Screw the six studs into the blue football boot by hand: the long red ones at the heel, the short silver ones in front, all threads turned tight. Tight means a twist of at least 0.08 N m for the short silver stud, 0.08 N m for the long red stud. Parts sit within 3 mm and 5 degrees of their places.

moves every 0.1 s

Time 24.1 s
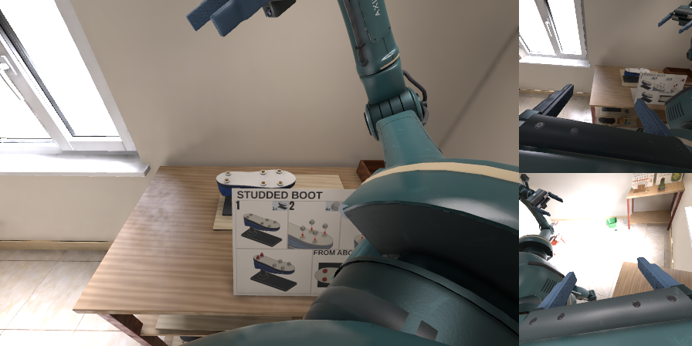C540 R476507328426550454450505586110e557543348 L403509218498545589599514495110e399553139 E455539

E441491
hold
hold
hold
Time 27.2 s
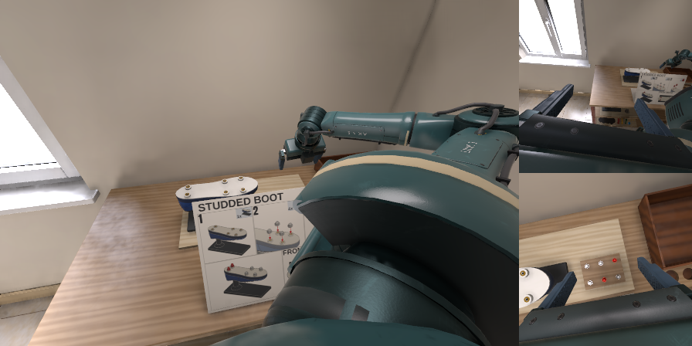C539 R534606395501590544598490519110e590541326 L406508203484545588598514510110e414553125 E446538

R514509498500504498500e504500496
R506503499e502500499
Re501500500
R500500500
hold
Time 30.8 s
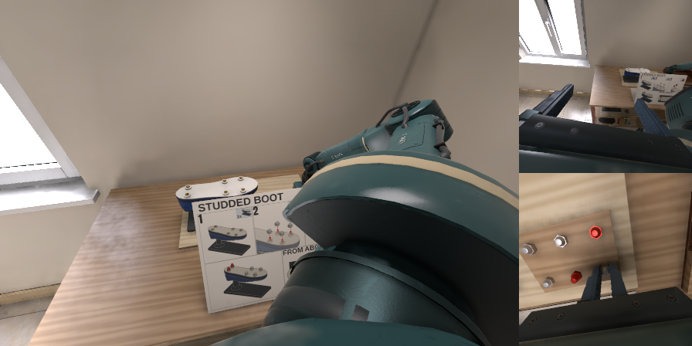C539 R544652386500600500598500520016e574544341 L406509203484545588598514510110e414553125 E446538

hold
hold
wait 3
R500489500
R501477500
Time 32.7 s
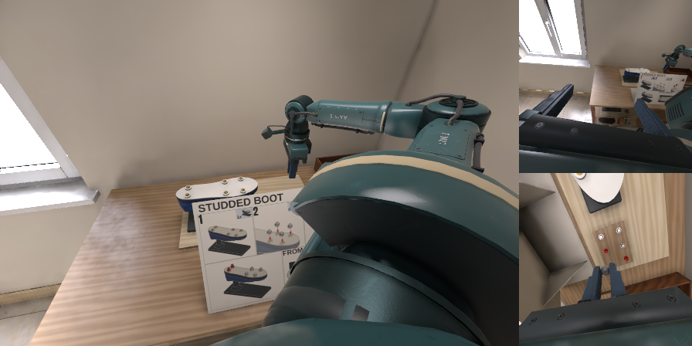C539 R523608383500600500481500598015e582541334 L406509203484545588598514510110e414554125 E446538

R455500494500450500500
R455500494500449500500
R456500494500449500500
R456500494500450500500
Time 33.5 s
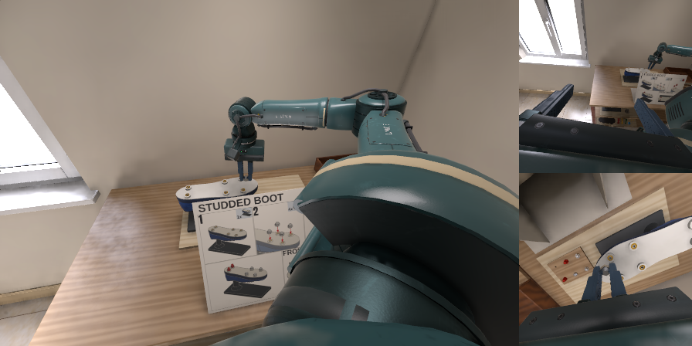C539 R488607378500600500400500499015e558542350 L406509203484545588598514510110e415554125 E446538

R488500498500486500500
R496500500
hold
hold
hold
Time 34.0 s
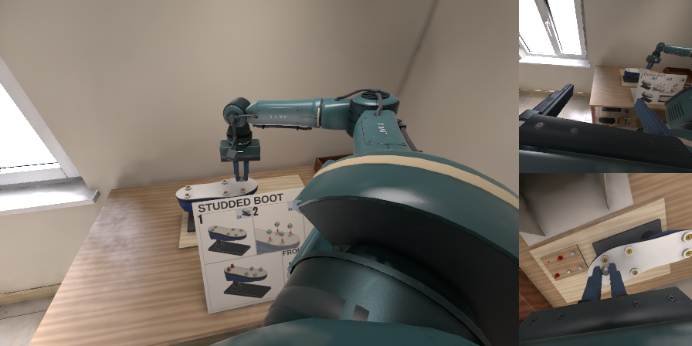C539 R486607378500600500400500491015e556543351 L406509203484545588598514510110e414554125 E446538

R501509500
R501517501
R501520501
R500518501
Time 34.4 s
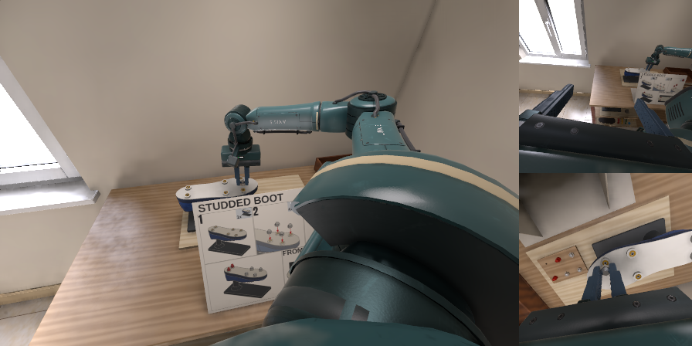C539 R486613378500600500400500491015e555544351 L406509203484545588598514510110e414554125 E446538

R500513500
R500507500
R500505500
R500504500
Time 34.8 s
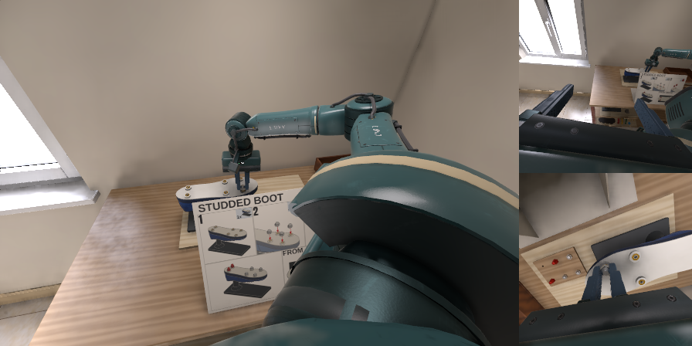C539 R486617378500600500400500491015e555545351 L406509203484545588598514510110e414554125 E446538

R500502500
hold
hold
R500502500500523500500
R500502500499546500500
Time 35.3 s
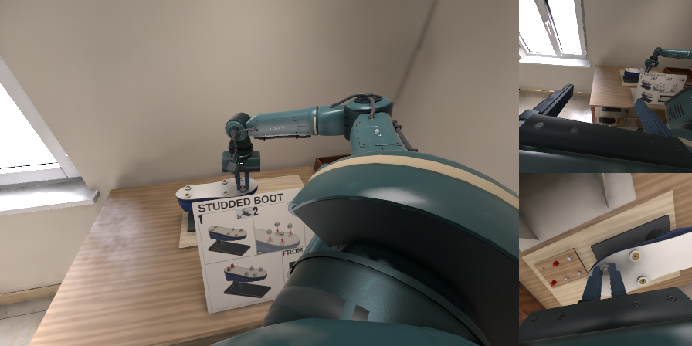C539 R486617378500600500400500504015e554545351 L406509203484545588598514510110e414554125 E446538

R500502500499556500500
R501502500499557500500
R501501500500557500500e500496501
R501501500500557500500
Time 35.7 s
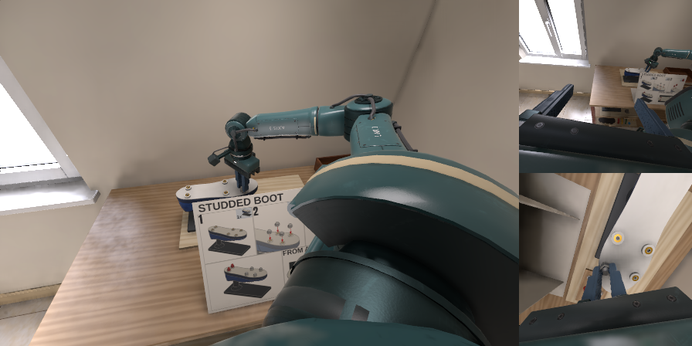C539 R486617378500600500436500576015e555544351 L406509203484545588598514510110e415554125 E446538

R501501500499557500500
R501501500499557500500
R501501500499557500500
R501500499499556500500
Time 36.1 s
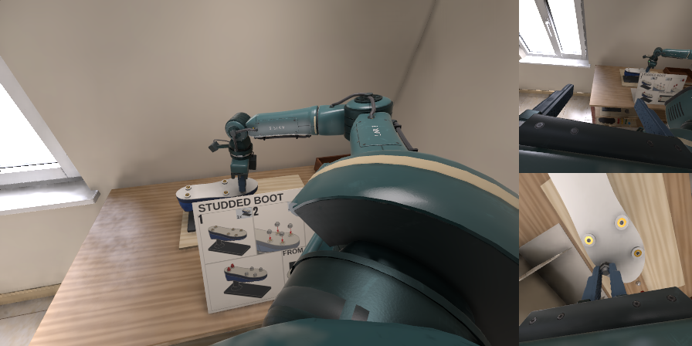C539 R486617378500600501504499600015e554545351 L406509203484545588598514510110e415554125 E446538

R501500499499556500500
R501500499499556500500
R501500499499557500500
R501499499499557500500
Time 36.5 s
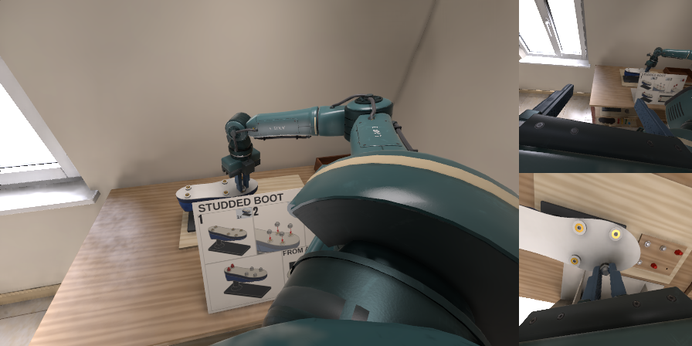C539 R486617378500600501583500556015e555545351 L406509203484545588598514510110e415554125 E446538

R501499499498556500500e499497501
R501499498498556500500
R501499498499556500500
R501499498499556500500
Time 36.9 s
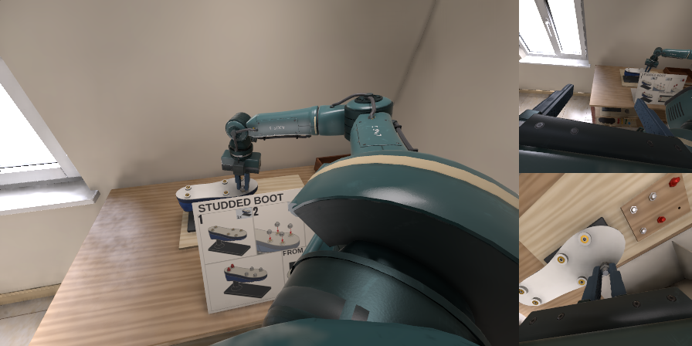C539 R487617378500600501597500476015e555545351 L406509203484545588598514510110e415554125 E446538

R500498498499557500500
R500498499499557500500
R500498499499556500500
R500498499499552500500
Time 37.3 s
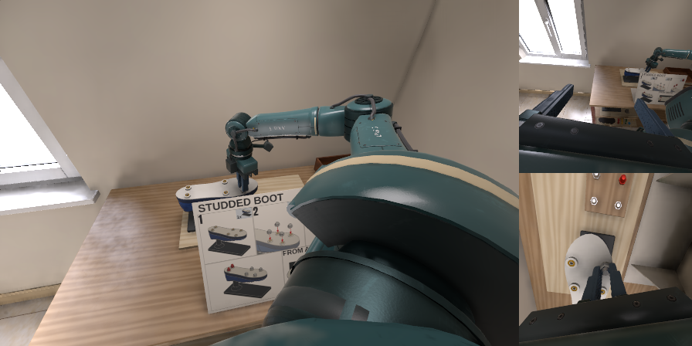C539 R487617378500600501547500412015e555545351 L406509203484545588598514510110e415554125 E446538

R500498499499533500500
hold
R500498499499502500500
hold
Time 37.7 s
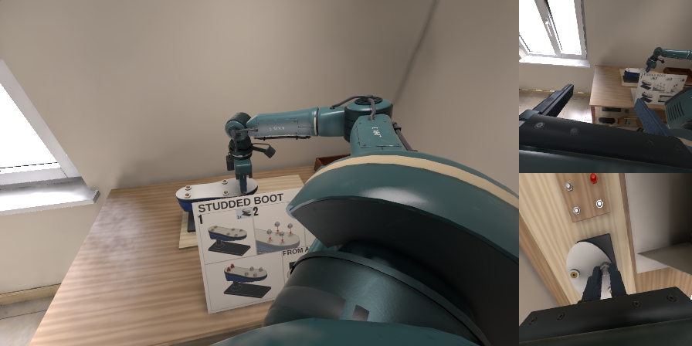C539 R487617378500600500519500402015e555546351 L406509203484545588598514510110e415554125 E446538

R500500500500500500500
hold
hold
hold
R500500500500500500510
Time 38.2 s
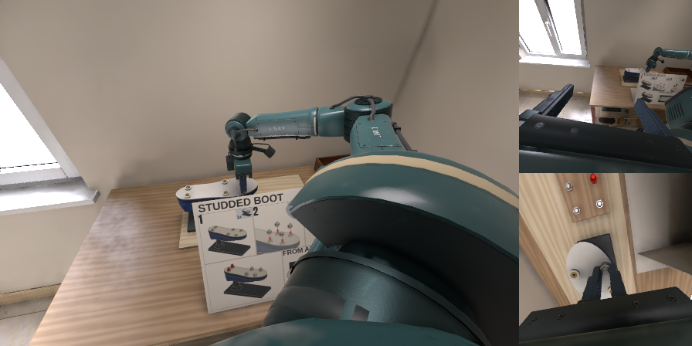C539 R487618378500600500519500402015e555546351 L406509203484545588598514510110e414554125 E446538

hold
hold
hold
R500500500500498500500
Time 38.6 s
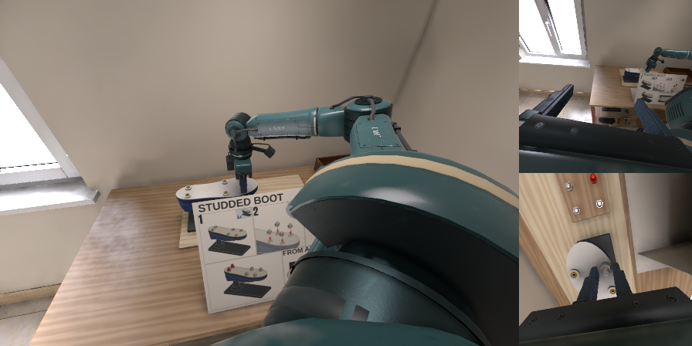C539 R487617378500600500519500402025e555546351 L406509203484545588598514510110e415554125 E446538

R500499499500482500500
R500498499500461500500
R500499500500449500500
R500500500500447500500
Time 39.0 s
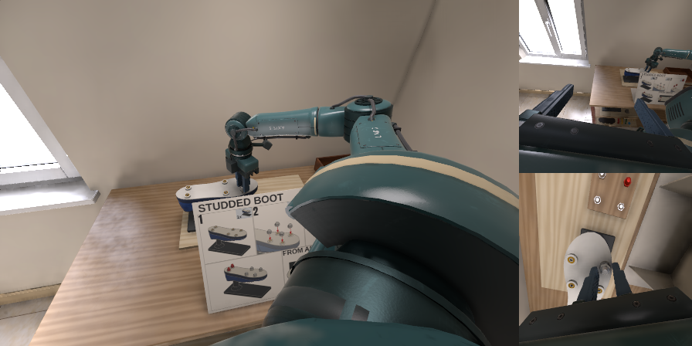C539 R487617378500600500570499428025e555546351 L406509203484545588598514510110e414554125 E446538

R500500500500446500500
R500500500501446500500
R500500500501446501500
R500500500500446500500
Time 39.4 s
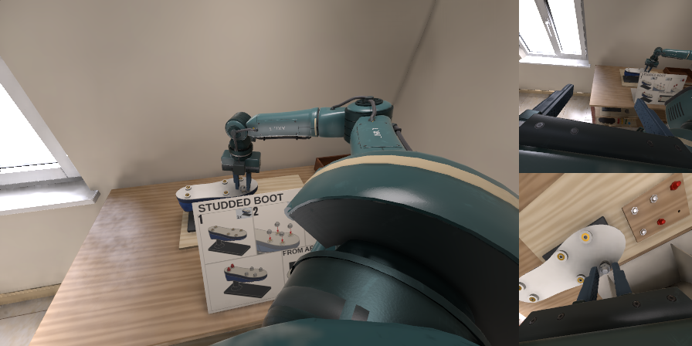C539 R487617378500600500600500500025e555546351 L406509203484545588598514510110e415554125 E446538

R500500500500446500500e499497501
R499501500500445500500
R500500501501446500500
R500500500501446500500
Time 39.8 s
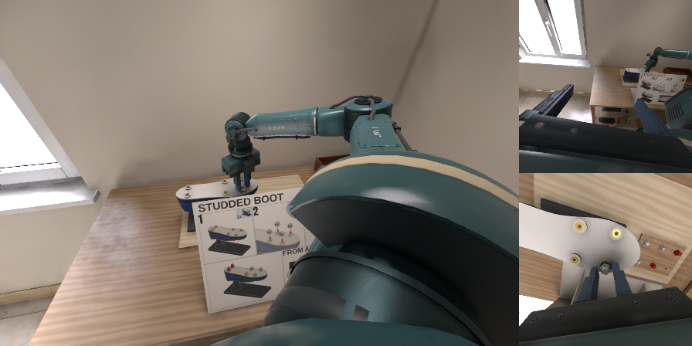C539 R487617378500600501569499573025e554545351 L406509203484545588598514510110e415554125 E446538

R500500500500446500500
R500500500500446500500
R500500500500446500500
R500500500500447500500
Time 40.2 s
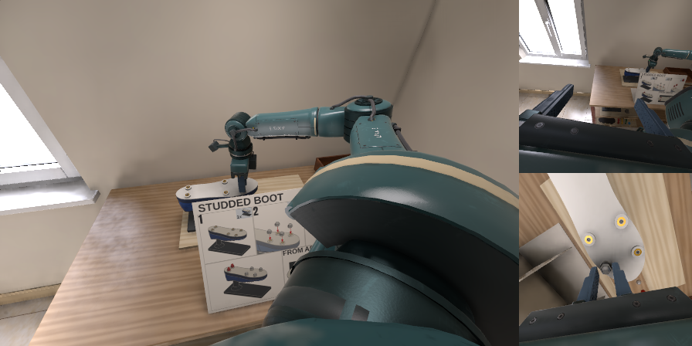C539 R487617378500600500495500600025e555546351 L406509203484545588598514510110e414554125 E446538

R500501500500447500500e501497500
R500501500500446501500
R499500500500445501500
R500500500501445500500
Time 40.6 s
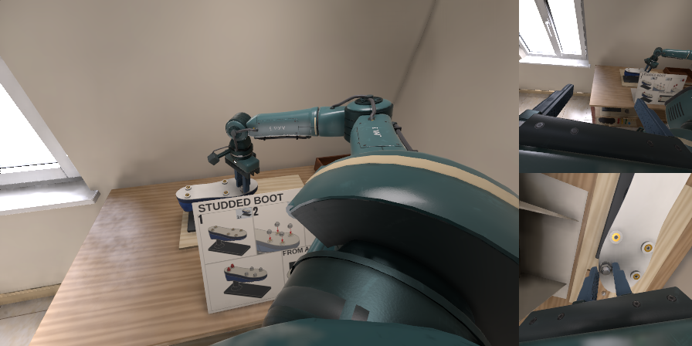C539 R486617378500600500432500573025e555545351 L406509203484545588598514510110e414554125 E446538

R500500500501446500500
R501500500500447500500
R500500500500446500500
R500500500501446500500
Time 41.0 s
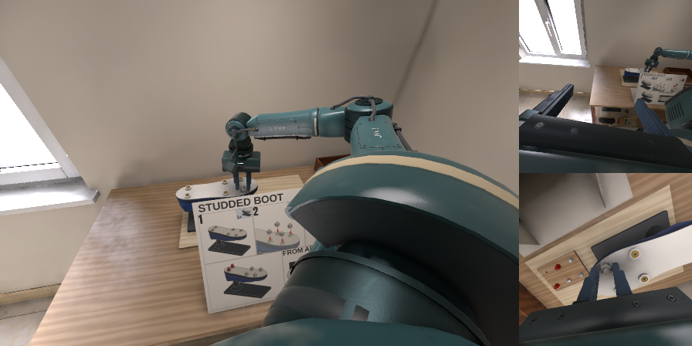C539 R486617378500600500400500491025e555546351 L406509203484545588598514510110e414554125 E446538

R500500500501445500500e499497501
R500500500500447500500
R499500500500464500500
R500501500500486500500
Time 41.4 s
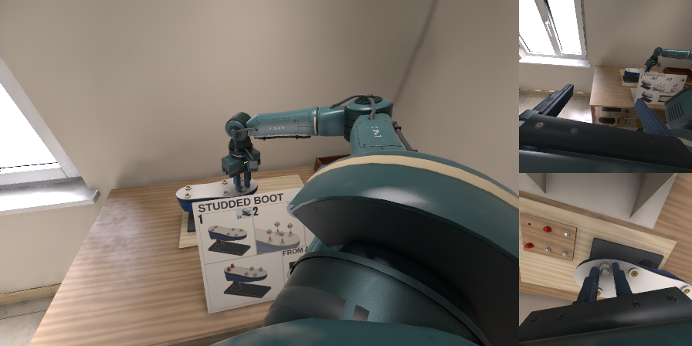C539 R486617378500600500424500435025e555545351 L406509203484545588598514510110e414554125 E446538

R500500500500497500500
hold
hold
R500500500500501500486
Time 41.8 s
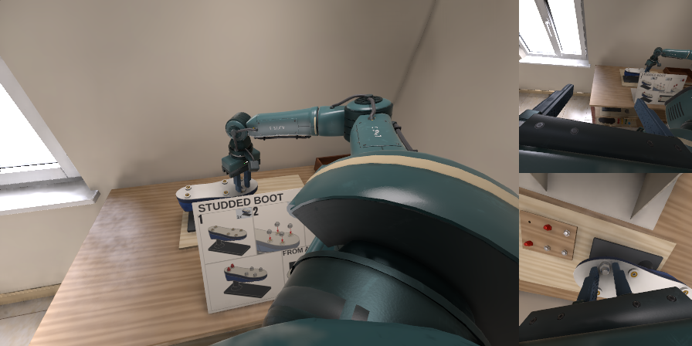C539 R486617378500600500425499434025e555545351 L406509203484545588598514510110e414554125 E446538

hold
hold
hold
R500500500500501500500
R500500500500518500494
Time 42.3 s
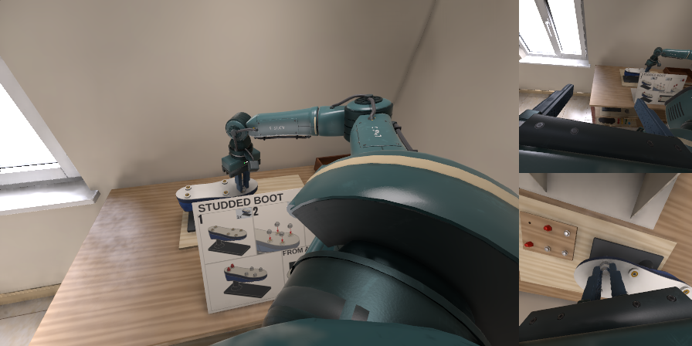C539 R486617378500600500422500437016e555545351 L406509203484545588598514510110e414554125 E446538

R500500500500541500500
R500500500500554500500
R500500500499556500500
R500500500499556500500
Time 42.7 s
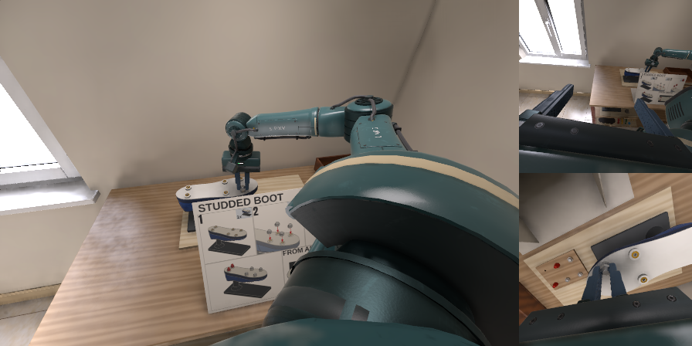C539 R486617378500600500400500510015e555546351 L406509203484545588598514510110e414554125 E446538

R500500500499557500500
R500500500500556500500e499497501
R500500500500556500500
R500500500499556500500
